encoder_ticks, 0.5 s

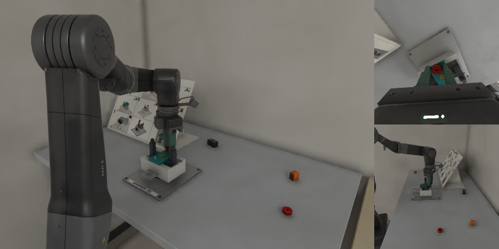R joints -14 22 81 0 77 52, 518 52 896, 0 0 -100, -61 -79 0, 33. Torso joints 248. Base. Camera -154 -327 1284, 84 39 -37, 42 -91 0
1883,2297,2964,2049,2928,2640,33,248,0,0,2048

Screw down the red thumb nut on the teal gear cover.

1883,2296,2966,2051,2927,1924,33,248,0,0,2048
